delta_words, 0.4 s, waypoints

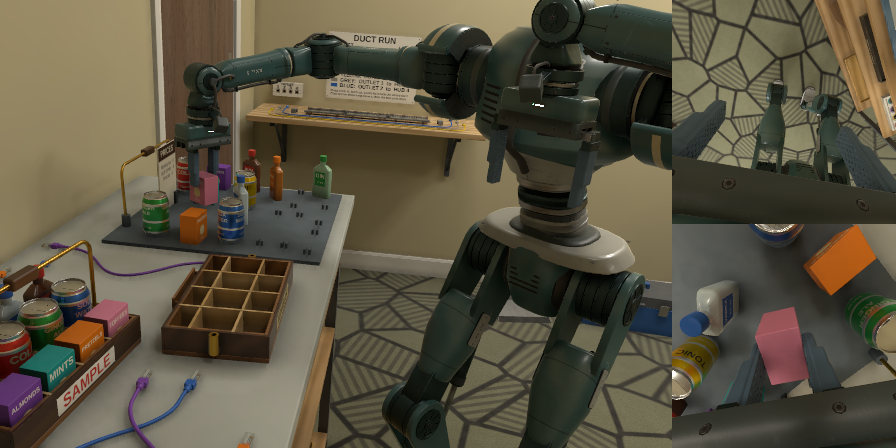R -258 373 1224, -1 100 0, -65 0 -76, 35. L 274 211 756, 0 100 0, -67 0 75, 110. Base. Camera 1304, 2 35 94, 100 -6 0

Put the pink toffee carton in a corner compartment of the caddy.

R right 41 up 61 near 62 cw 11 close 2 L right 0 B500500500
